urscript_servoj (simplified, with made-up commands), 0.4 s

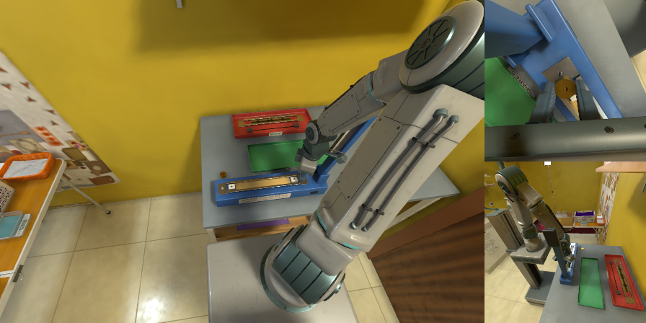R joints 54 27 34 135 -35 26 -52, 377 -141 109, 0 0 -100, -88 48 0, 25. Torso joints 578. Base. Head -8 54. Camera -4 140 760, 58 -8 -81, -14 -99 0
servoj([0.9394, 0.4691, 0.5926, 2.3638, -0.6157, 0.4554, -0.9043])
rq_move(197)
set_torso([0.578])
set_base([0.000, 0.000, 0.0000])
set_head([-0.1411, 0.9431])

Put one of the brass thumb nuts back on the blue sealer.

servoj([0.9186, 0.5053, 0.5496, 2.3489, -0.6531, 0.4334, -0.8917])
rq_move(229)
set_base([0.000, 0.000, 0.0001])
